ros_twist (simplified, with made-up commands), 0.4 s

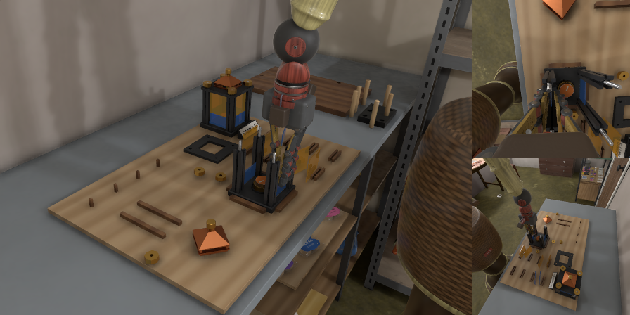R 396 237 80, 0 0 -100, 99 15 0, 13. Camera -21 871 546, 56 -66 -50, -74 -67 5

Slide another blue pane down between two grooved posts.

twist: {linear: {x: 0.027, y: -0.040, z: 0.199}, angular: {x: 0.00, y: -0.01, z: 0.03}}
gripper: {position: 0.013}
